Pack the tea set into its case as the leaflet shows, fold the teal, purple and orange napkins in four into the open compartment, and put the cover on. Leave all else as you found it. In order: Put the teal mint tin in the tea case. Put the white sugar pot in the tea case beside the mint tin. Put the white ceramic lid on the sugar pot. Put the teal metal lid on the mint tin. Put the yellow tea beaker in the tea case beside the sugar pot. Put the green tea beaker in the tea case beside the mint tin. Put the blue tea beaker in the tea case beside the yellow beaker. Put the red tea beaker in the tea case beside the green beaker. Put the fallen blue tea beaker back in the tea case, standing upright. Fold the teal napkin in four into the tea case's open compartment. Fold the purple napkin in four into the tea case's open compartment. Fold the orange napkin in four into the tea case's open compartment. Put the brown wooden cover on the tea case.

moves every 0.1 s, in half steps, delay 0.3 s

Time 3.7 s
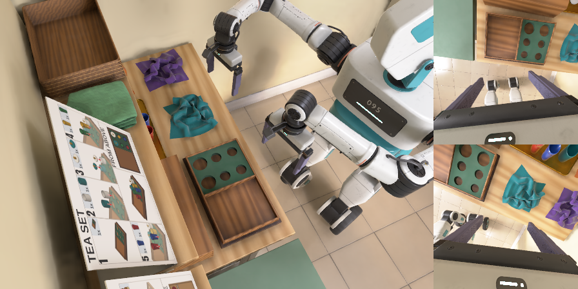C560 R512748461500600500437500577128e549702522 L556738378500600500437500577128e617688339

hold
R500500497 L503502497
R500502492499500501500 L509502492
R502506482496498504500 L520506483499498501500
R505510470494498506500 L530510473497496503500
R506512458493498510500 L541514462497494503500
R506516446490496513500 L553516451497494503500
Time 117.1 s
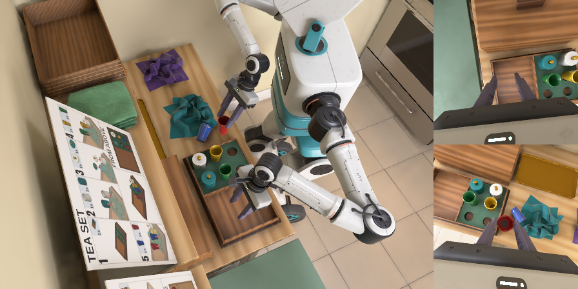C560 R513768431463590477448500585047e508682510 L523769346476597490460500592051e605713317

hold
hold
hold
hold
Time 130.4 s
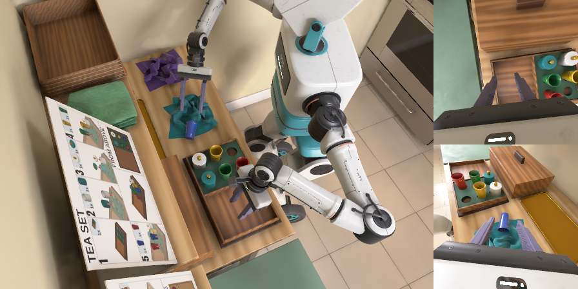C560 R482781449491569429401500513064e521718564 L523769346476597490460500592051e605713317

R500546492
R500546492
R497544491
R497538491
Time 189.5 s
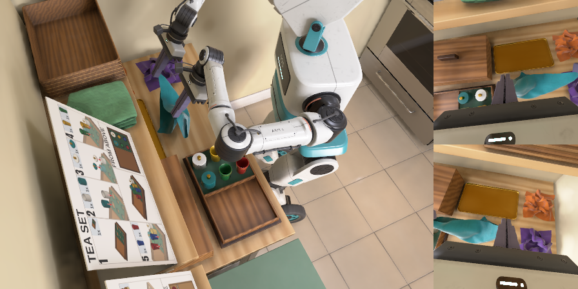C560 R447753473451584478460500591002e519680549 L468753427451584479460500592002e515698368

R490454496493500515500e515488513 L490454496493500515500e513450507
R493460496494500514500 L492460497494500514500e511460506
R493468499496500510500 L494468497496500510500
R494478497499500507500 L494478497496500507500
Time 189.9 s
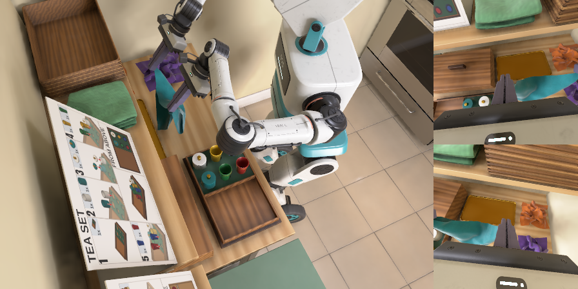C560 R445744472443578474460500591002e523677552 L466743426442578474459500591002e517691369

R496488499499500504500 L496486499
R499496499
hold
R500500500
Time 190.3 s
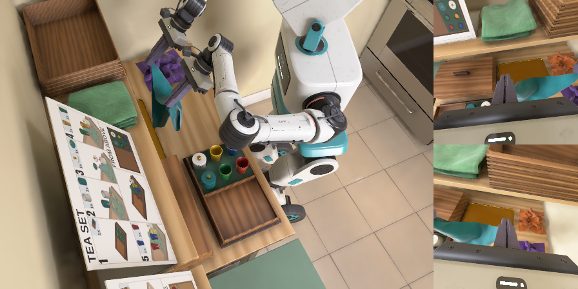C560 R443737472436572472459500591002e525676554 L464736425436572472460500592002e519685370

hold
hold
hold
hold
hold
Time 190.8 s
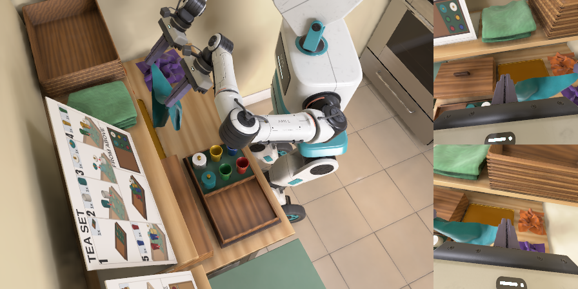C560 R443736472436571471459500591002e525676554 L464735425436571472460500591002e519684370

R501506501 L500504500
R503512503500500497500 L501508499501500499500
R503512509501500496500 L504508499501500496500
R501508513501500496500 L509508497503500494500
R503508517503500494500 L511508497503500494500
R503510523504500493500 L513510496503500494500
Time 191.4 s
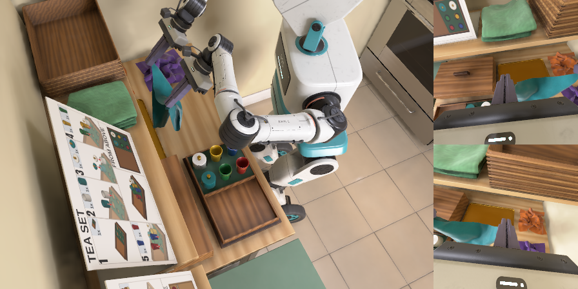C560 R444737472437572471459501591002e525676555 L464736425436572472460500591002e519685370

R503510523504500493500 L513512496503500492500
R503510523503500492500 L513512496503500492500
R501508521504500493500 L511510497503500494500
R501508518503500494500 L511508497503500494500
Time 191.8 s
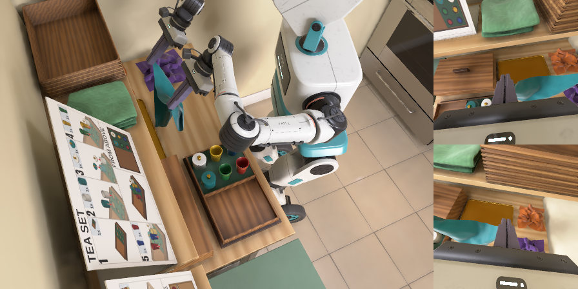C560 R444739476440575473459500591002e525677556 L467738424439575473460500591002e519686368

R501506510 L506506497
R500504506501500499500 L503504497
hold
hold
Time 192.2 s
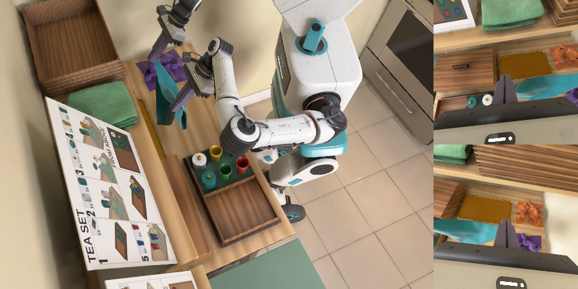C560 R445741480444579475459500591002e526679558 L469740424443578475460500592002e519687366

hold
hold
hold
hold
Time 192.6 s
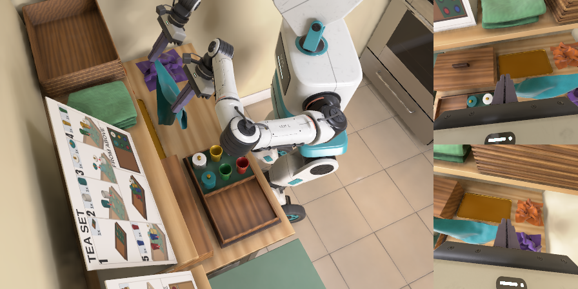C560 R445742481444579475459500591002e526679558 L470741423444579475460500592002e519687366

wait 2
R500502500 L501504501501500499500
R500506500500500497500 L501508501
R501516501501500496500 L500514500501500496500
R501522501501500496500e496500493 L500522500503500494500
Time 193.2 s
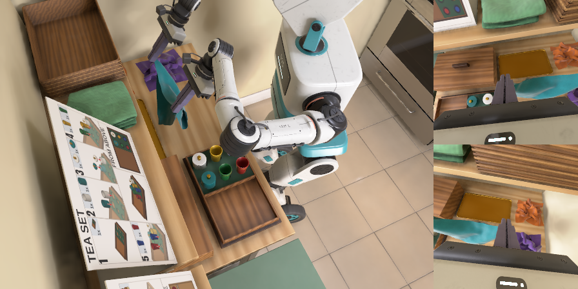C560 R445742481444579475459500591002e526679558 L470741423444579475460500592002e519687366

R499530501503500494500 L501530499503500494500
R499532501504500493500 L501536499504500493500
R500538503504500493500 L501540501503500492500
R500540503503500492500 L501540501503500492500
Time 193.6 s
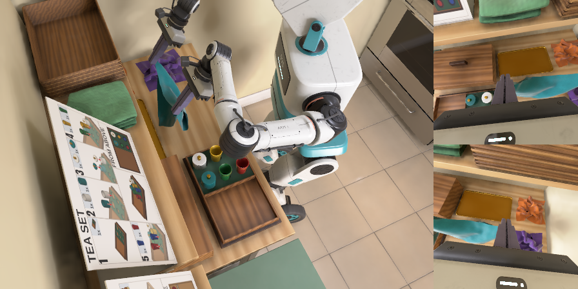C560 R445745481446581476459500591002e525679557 L470744424446581476460500592002e519689365

R500540503503502492500 L501540501503500492500
R501540501504502493500 L503542500504500490500
R503540503504500493500 L506542500506500492500
R504540504503500492500e489508489 L507540501504500493500
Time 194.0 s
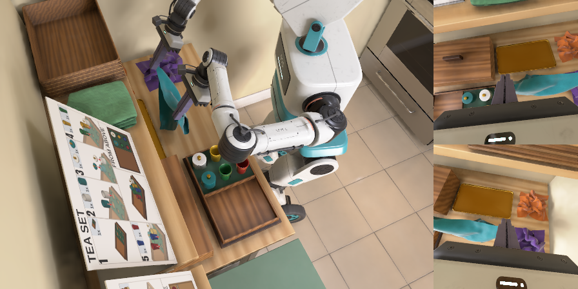C560 R444754482451585478459500591002e522681555 L470753424451585478460500591002e518693364

R507538504503500492500 L506538503503500492500
R507538504504500493500 L506538503503500492500
R506540506504500493500 L508540503504500493500
R508538506503500492500 L511540503504500493500
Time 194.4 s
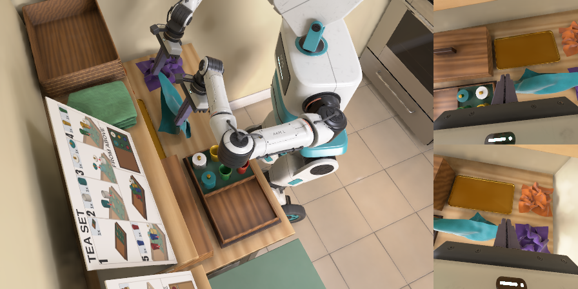C560 R445762482457588481460500592002e520684553 L471762424457588481460500591002e517698363

R513536507503500492500 L516536504503500492500
R515534510504500493500 L518534507503500492500
R521532513504500493500 L521530510504500493500
R525530514503500492500e500502503 L524530510504500493500
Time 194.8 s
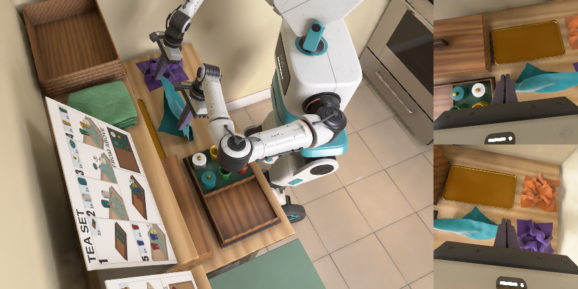C560 R447771483462591483460500592002e517687551 L473771424462591483460500591002e516703363

R527528516503500492500 L527528510503500492500
R527526516503500492500 L530528510504500490500
R527528516504500490500e500520511 L531528512504500490500
R527528516504500490500e500526514 L528528512504500490500
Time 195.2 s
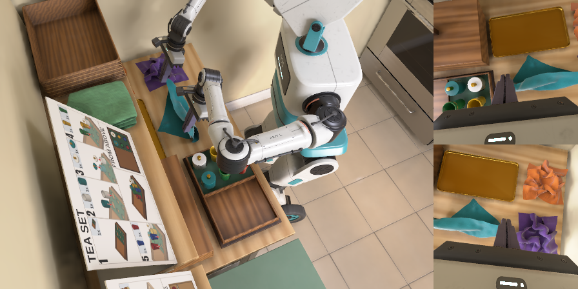C560 R452778486467593486460500592002e517688552 L478778426467593486460500591002e516706363

R528528514503500492500e501522513 L528528512503500492500
R527528516503500492500 L530526510503498492500
R527526516504500493500 L531526512503500492500
R527528516504500493500 L528526512504500493500
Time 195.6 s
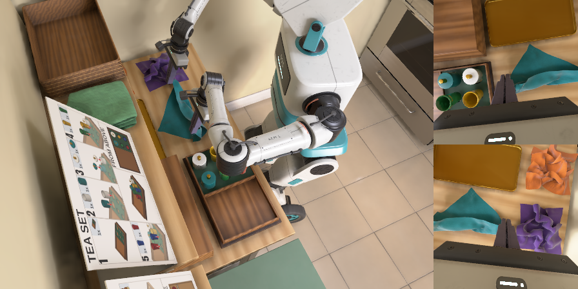C560 R458784490474596488460500592002e517692554 L484784429474596489460500591002e516710363

R527528516503500492500 L530526510504500493500
R527528516503500492500 L528526509503500492500
R527528516503500492500 L528524509503500492500
R525528517504500493500e503528514 L530524510504500493500
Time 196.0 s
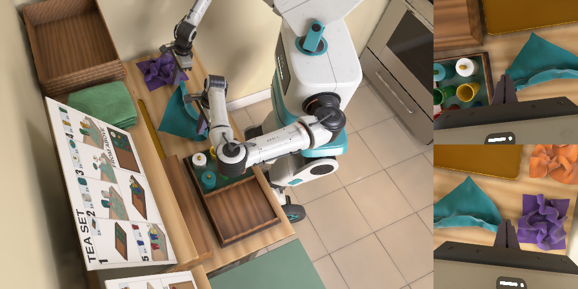C560 R464790493479597491460500592002e517694556 L491790431480597491459500591002e515714364

R525528517504500493500e504528516 L530526510504500493500
R525528517504500493500e503516509 L528526509503500492500
R524526516503500492500e501508504 L528524509503500492500
R525526514503500492500 L527522510503500494500
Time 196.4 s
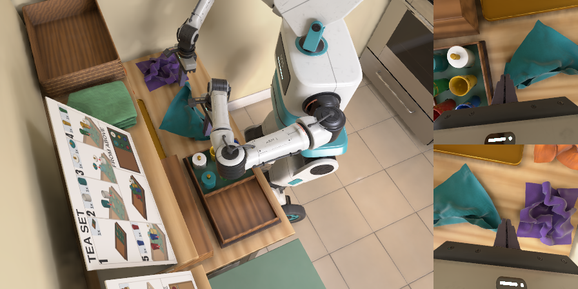C560 R469796496485599493460500591002e518698558 L497795433485599494459500591002e515717364

R521522513503500494500 L523520509503500494500
R517518511501500496500 L520516506
R513512507 L513510504501500496500
R508508503501500499500 L508506503
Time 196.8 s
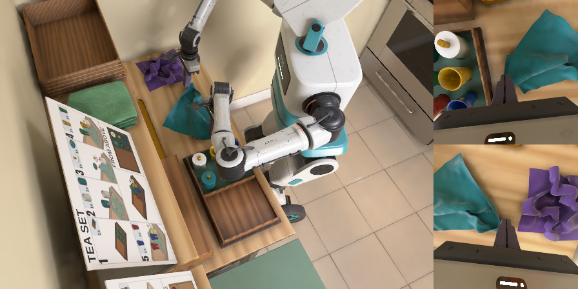C560 R475802500490599495460500591002e518701559 L503800435490599496459500591002e515721364

L504504501
hold
R499500501
hold
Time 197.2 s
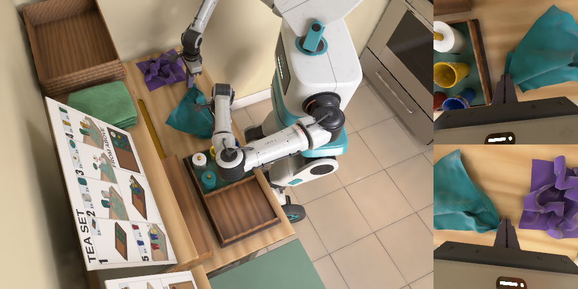C560 R477804501492600496460500591002e519702560 L506802436493600497459500591002e516723364

hold
R500500500500500500512
hold
hold
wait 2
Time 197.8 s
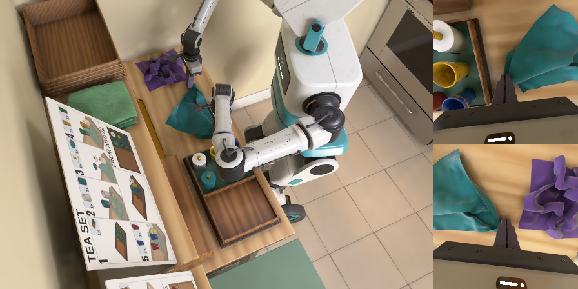C560 R477804501492600496460500591002e518702560 L506803436493600497459500591002e516723364

hold
R500494500500500500509
R500488500500500500514
R497480497500498500500
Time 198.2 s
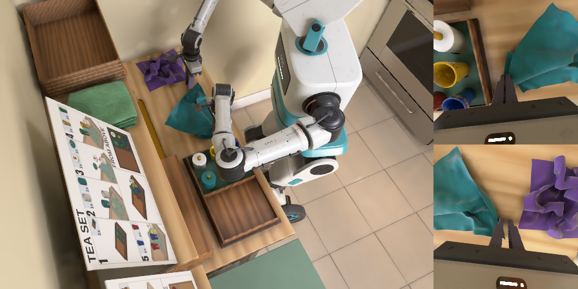C560 R477804501492600496460500591014e518703560 L506803436493600497459500591002e516723364

R493472493501496499504
R487464487500492497500
R482460479500490497500
R476460470501486499500
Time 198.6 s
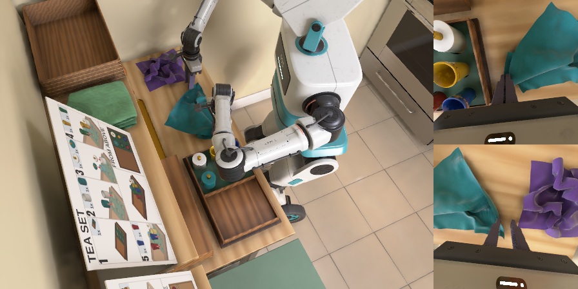C560 R477802501492600496459500591028e519702560 L506803436493600497459500591002e516723364

R469462463503484497500e478482460
R468470459503482497500e474486453
R469476454501480499503e475494455
R469486452501480499500e474502450
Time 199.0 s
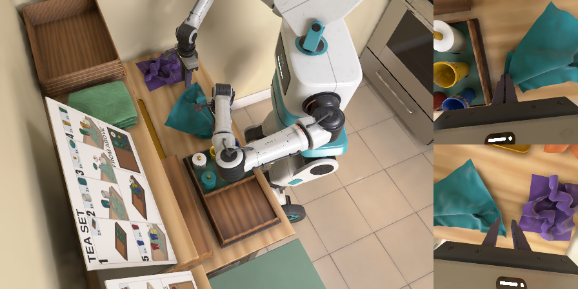C560 R473793497494600496452500588032e517699557 L506803436493600497459500591002e516723364

R469492449503480497500e472508443
R469498446501478499500e475508443
R471502445501476499500
R469502446501478499500
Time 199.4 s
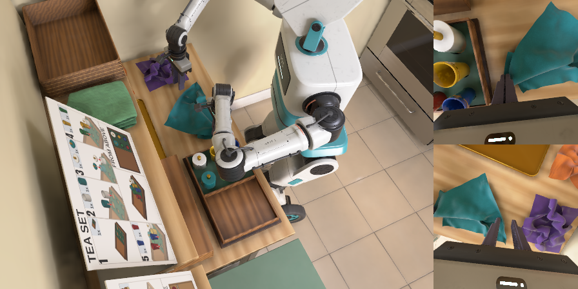C560 R466788487496600497440500580032e511697546 L506803436493600496459500591002e516723364

R471502445501478499500
R469502446501478499500
R472504449503478500500
R475502455501482501500
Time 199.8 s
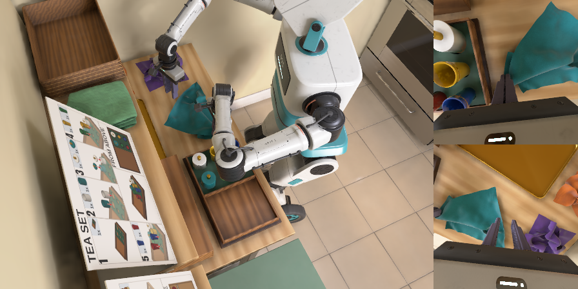C560 R460788476498600498429500570032e506700533 L506803436493600496459500591002e516723364

R481502463500486500500
R486500474500490500500
R492500486500494500500
R494500494
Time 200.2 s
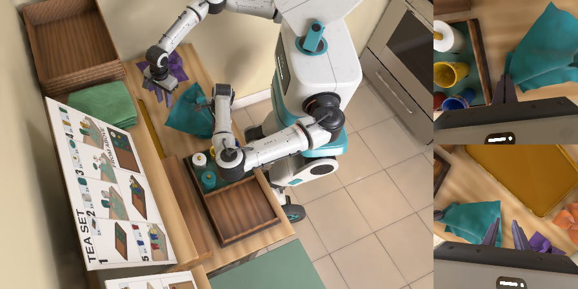C560 R454788465500600500418500557035e503704519 L506803436493600496459500591002e516723364

hold
hold
hold
R501502499500498500497
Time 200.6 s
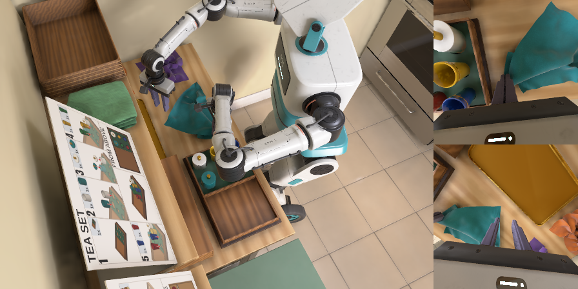C560 R451788460501600500415501552035e502706513 L506803436493600497459500591002e516723364

R506506494500498500495
R509512489500496500500
R511518483500494500500e500502489
R516526479500492500500
R519528476500490500500
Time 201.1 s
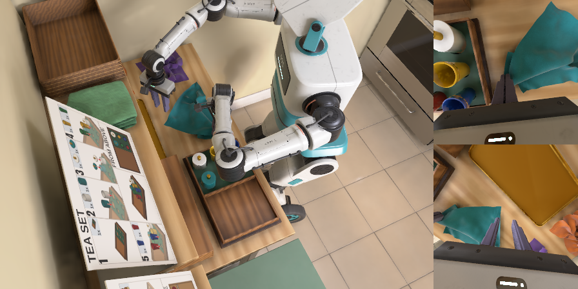C560 R452789460500600500414500551035e502707513 L506803436493600497459500591002e516723364

R520532475500490500500
R519532476500492500500
R513528482500494500500
R510526487500494500500
